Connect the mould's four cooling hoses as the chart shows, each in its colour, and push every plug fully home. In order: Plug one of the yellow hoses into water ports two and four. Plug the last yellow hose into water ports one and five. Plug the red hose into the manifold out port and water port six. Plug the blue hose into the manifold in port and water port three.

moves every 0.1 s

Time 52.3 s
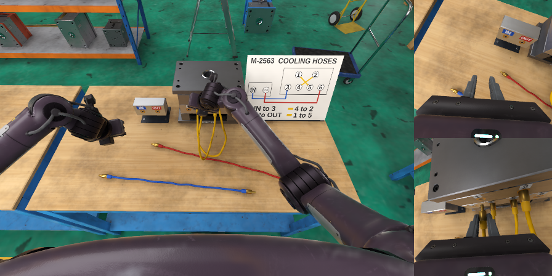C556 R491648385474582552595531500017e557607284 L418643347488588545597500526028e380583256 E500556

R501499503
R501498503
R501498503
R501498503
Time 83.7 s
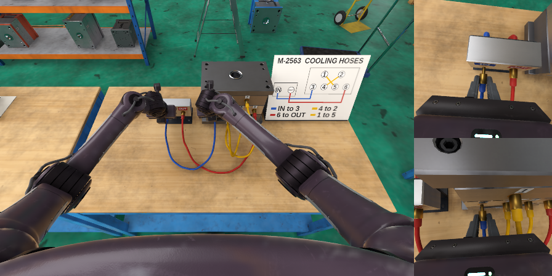C556 R509663387515587546598483500017e555601290 L456667387500589546600500500017e420603283 E500556

R502499504 L501498504
R501499504 L501499504
R501499505 L501498505501500500500
R501499506 L501498507
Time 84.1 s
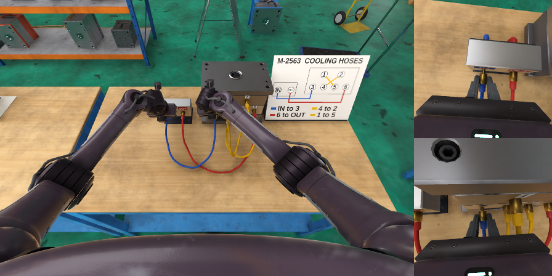C556 R510663389516587546598483500017e553600292 L456667389500589546600500500017e422602285 E500556

R501499507 L501498508
R501499507 L501498507
R501499509 L501498508
R501499511 L500498510
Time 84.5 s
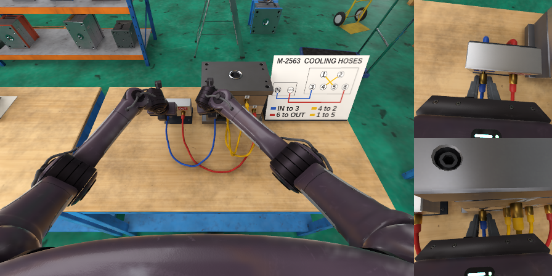C556 R510663392516588545598482500017e551598295 L456667392500589545600500500017e424601288 E500556

R501499512 L500498512
R501499512 L501498513
R501499512 L501498512
R501499513 L501498514
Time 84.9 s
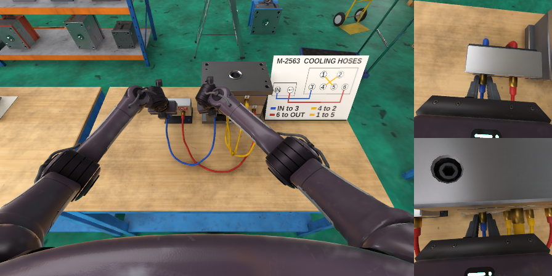C556 R510663394516588545598482500018e548595297 L456667394500589545600500500017e426600291 E500556

R501499514 L500498515
R501501502500500500500 L501501502500500500500
R501500502501500500500
hold
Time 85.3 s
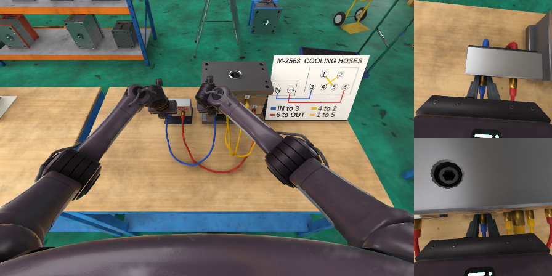C556 R510663394516588544598482500017e548595296 L456667394499590544600501500017e426599290 E500556

hold
hold
R501500503
R501500503502500501500
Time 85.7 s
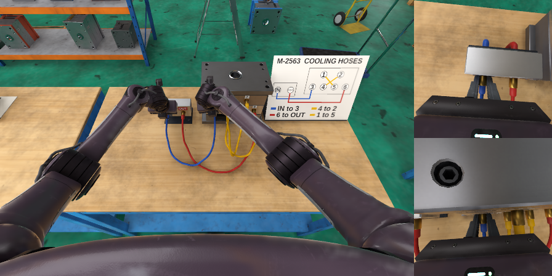C556 R510663394516588545598482500017e548595296 L456667394499590544600501500017e426599290 E500556

R501499502 L501501502
hold
L501501501
hold
hold
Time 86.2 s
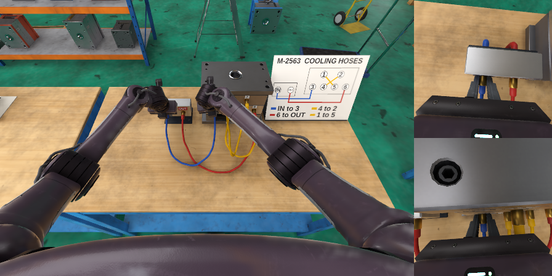C556 R510663393516588545598482500017e549596295 L456667393500590544600501500017e425600289 E500556

R501500499500500500500 L501499499500500500500
hold
hold
hold
R501499498 L501499498
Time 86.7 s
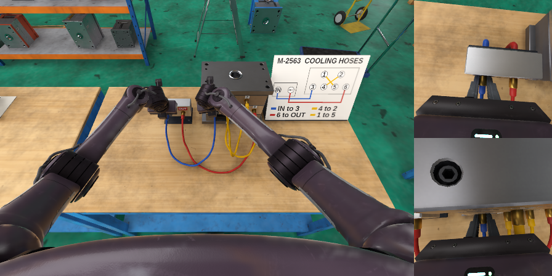C556 R510663393516588545598482500017e550596294 L456667392499590544600501500017e425600288 E500556

hold
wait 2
R501499498500500500527 L501499499500500500527
hold
hold
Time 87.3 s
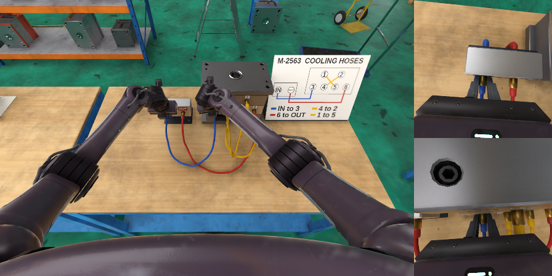C556 R510663392516588545598482500017e550597293 L456667392499590544600501500017e425600288 E500556

hold
hold
hold
L501499498
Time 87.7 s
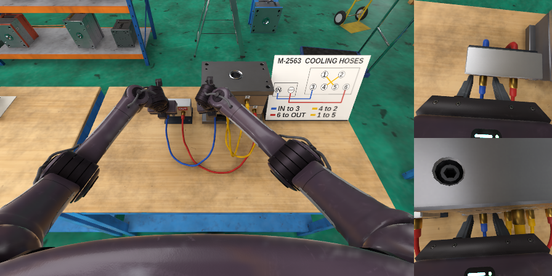C556 R510663392516588545598482500044e550597293 L456667392500590544600501500044e425600288 E500556

hold
R501497498 L500498498
R499488494502500501500 L501491494
R497478487 L501483487500499500500
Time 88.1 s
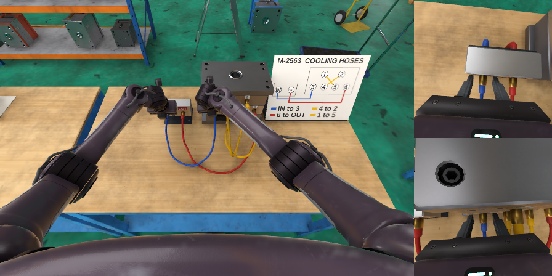C556 R509662392516588545598482500044e552598292 L456666392500590544600501500044e424600287 E500556

R495468474 L500478472500493500500
R494459462 L499475458500487500500
R501457456 L493472452501483500500
R512459456501500501500 L486469452502482500500
